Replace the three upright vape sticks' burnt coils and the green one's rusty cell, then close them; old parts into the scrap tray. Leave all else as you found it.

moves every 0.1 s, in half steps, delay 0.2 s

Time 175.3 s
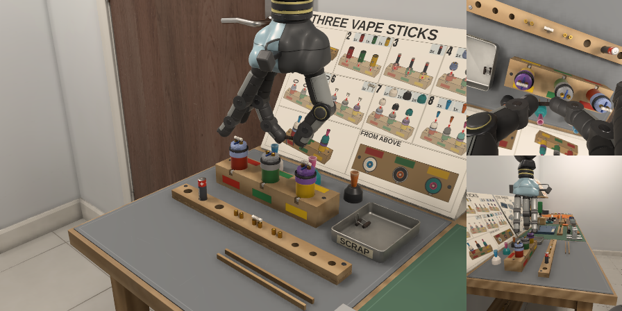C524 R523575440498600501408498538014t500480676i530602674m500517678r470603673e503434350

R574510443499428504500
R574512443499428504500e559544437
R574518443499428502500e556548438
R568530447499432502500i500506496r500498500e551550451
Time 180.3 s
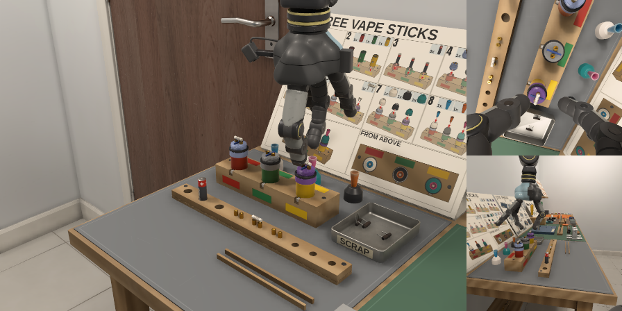C524 R524576439501600502562498578038t500468676i530623659m500529679r470624657e478426370

R468490526499588502500
R467492526499590502500e458500531
R467500524499588502500t500498500m500502500e461502530
R475510520500574500500e468508533
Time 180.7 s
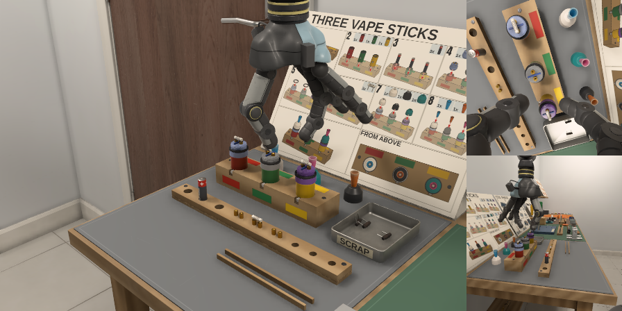C524 R517574445501600501597499522043t500466676i530623659m500532678r470624657e468425377

R483526515500548500500
R492530505500522500500
R498518499500506500500
hold
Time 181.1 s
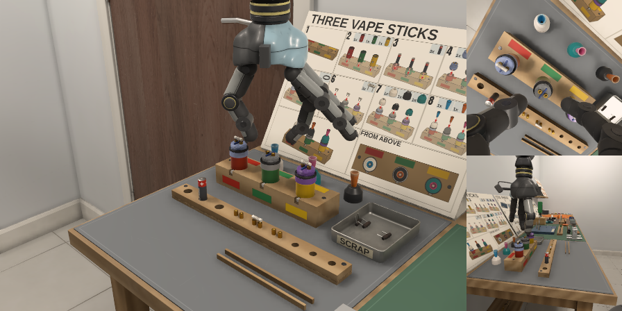C524 R512578449500600500597500475045t500465676i530623659m500533678r470624657e464427383

R500498500500500500500
hold
R500500500
R501510498t500501500m500499500
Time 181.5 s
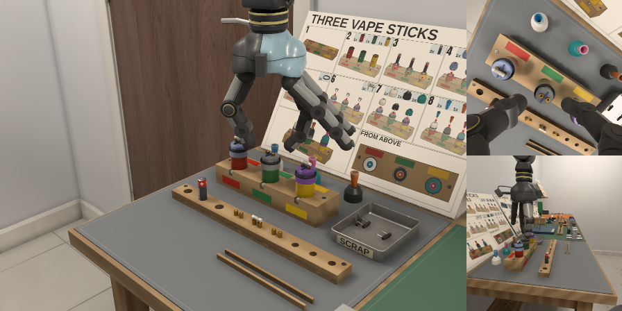C524 R512579449500600500596500474045t500465676i530623659m500533678r470624657e464428384

R501532498
R500546500
R500546500
R501532498
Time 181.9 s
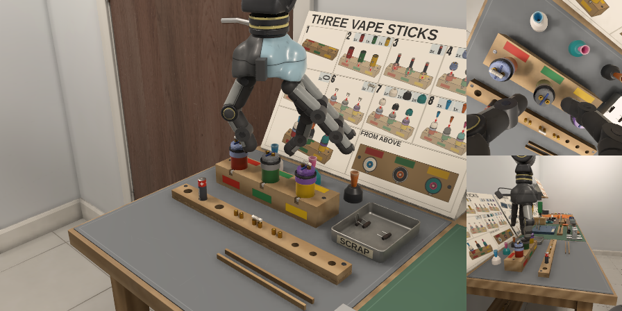C524 R512583449500600500597500474044t500465676i530623659m500533678r470624657e466430386

R501514498
R500502500
hold
hold
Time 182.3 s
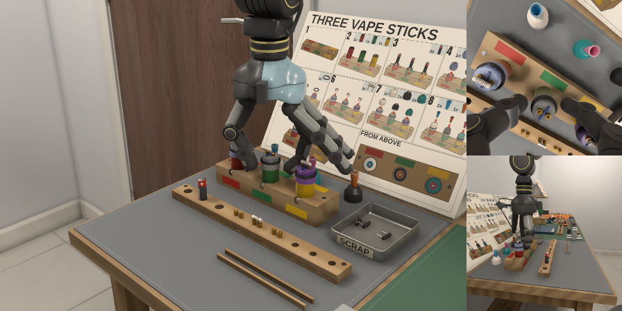C524 R512589449500600500597500474044t500465676i530623659m500532678r470624657e467433388

Rt500504500i500502498m500496500
R500500500t500506500m500493500
Rt500506500m500494500
Rt500506500m500494500
R501500498t500506500m500495500
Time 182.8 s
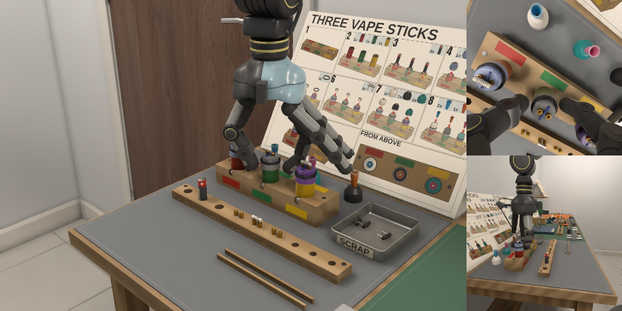C524 R512589449500600500596500474036t500469676i530622659m500528678r470624657e467433388

R501500498500498500500t500507498i500501499m500490497r500498502
R500500500500492500500t500513495i500498502m500480492r500493506
R500500500500484500500t500517493i500494505m500474489
R500500500500474500500t500517493i500492506m500474489r500492506
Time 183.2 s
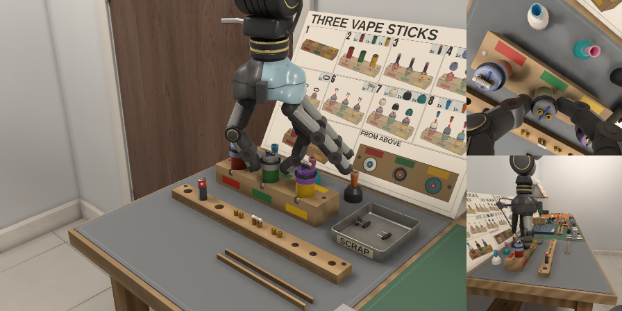C524 R512589449500600500597500475029t500473676i530621660m500525678r470624658e468433388

R500498500500466500500t500519493i500492506m500472489r500492506
R501498498500456500500i500494504r500492506
R501498498500446500500i500498501r500492505
R500498500500438500500r500492505
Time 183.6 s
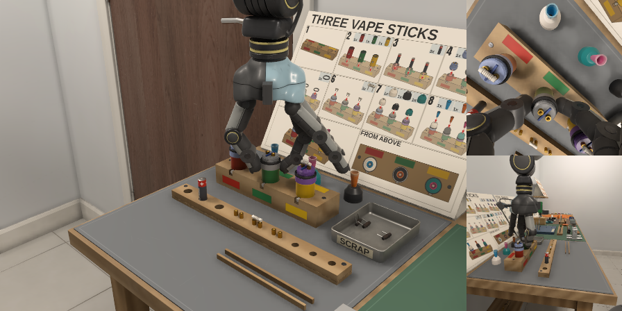C524 R512589449500600500600500496027t500474675i530609669m500524678r470614666e470433386

R500500500500428500500i500502498r500492505
R500500500499416502500r500492505
R500498500499408502500r500492504
R500498500500404500500
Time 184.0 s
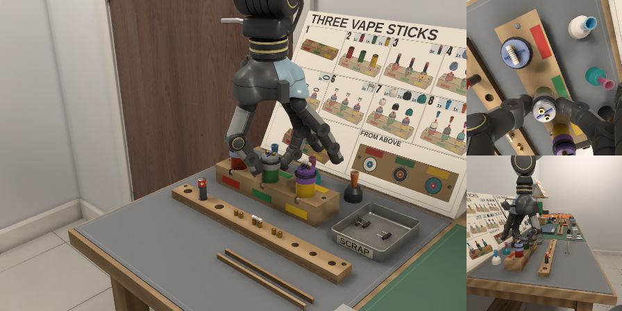C524 R512589449501600500589499545027t500474675i530603673m500524678r470604672e476433382

R500500500502404501500
R500500500499404502500r500496501
R500498500500406500500
R500498500500422500500
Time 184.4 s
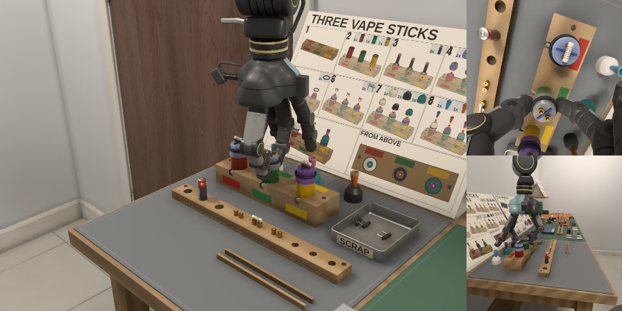C524 R512589449500600500536500593027t500474675i530602674m500524678r470597675e485434377

R500498500500442500500
R500500500500468500500
hold
hold
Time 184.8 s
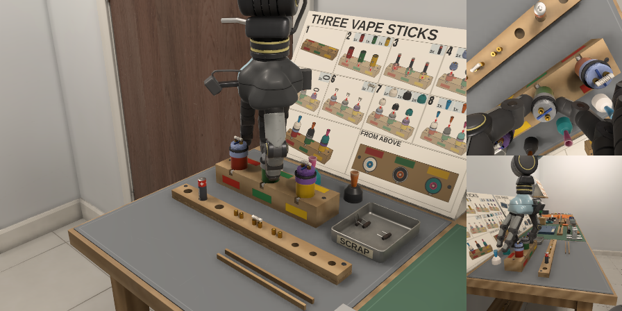C524 R512589449500600500484500599026t500474675i530602674m500524678r470594676e490436373

R500498500499504502500t500514495i500505497m500479492
R500498500499512502500t500505499i500502499m500492498
R500500500500530500500t500499500i500501500m500500501
R498500499500548500500m500501500e483494511
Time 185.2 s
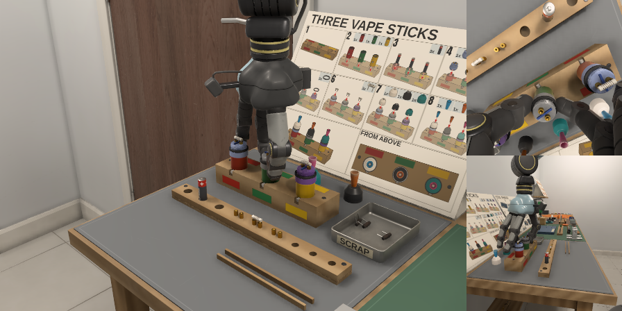C524 R512589449500600500484500599027t500474676i530603674m500524678r470594676e490436373

R500500500500570500500
R500500500500588500500t500500499i500498501m500500499
R500498500500594500500t500497499i500503499m500503499r500506498
R500498500500594500500t500493500i500510494m500506500r500513494
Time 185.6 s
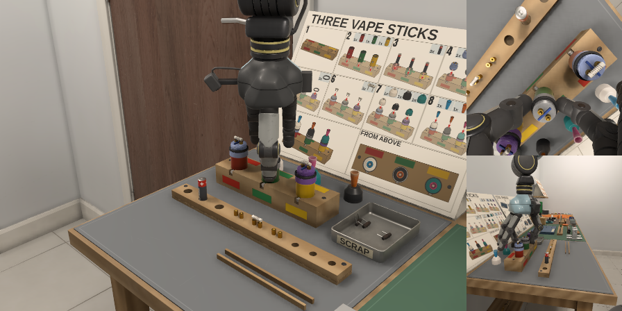C524 R512589449500600500527500596031t500472676i530602674m500526678r470594676e485434377

R501500498500594500500t500493500i500516489m500506500r500520489
R500500500500594500500t500496500i500511492m500503500r500519488
R500500500500594500500t500499500i500506495r500516489
R500500500500592500500t500501500i500510491m500498500r500512491e467500524
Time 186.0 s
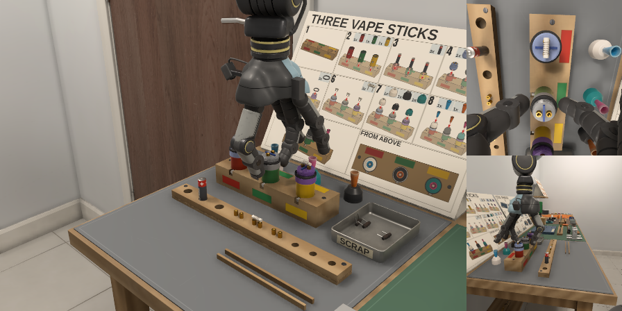C524 R512589449500600500584500554042t500466675i530613667m500531678r470610668e476433383

R500500500500582500500t500505500i500509492m500495500
R500498500500566500500t500508500m500491500
R500498500500544500500t500510500m500495500
R500500500500524500500t500504500m500495500
